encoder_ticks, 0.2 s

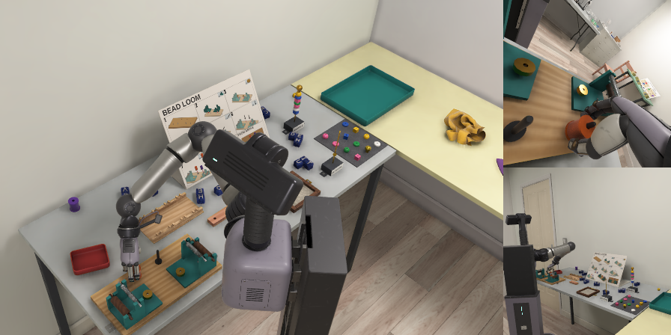R joints 116 61 41 114 -47 -44 -76, 389 -135 846, 0 0 -100, -11 99 0, 36, tips 12 15 105, 20 63 106, 5 63 105, -8 35 48. Torso joints 741. Base. Camera 105 845 2210, -2 -73 -68, -100 -3 7
3371,2747,2511,3342,1513,1549,1182,36,12,15,105,20,63,106,5,63,105,-8,35,48,741,0,0,2048

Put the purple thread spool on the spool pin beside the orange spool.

3391,2753,2512,3348,1515,1535,1194,49,12,8,105,20,71,106,5,70,105,-8,33,54,741,0,0,2048
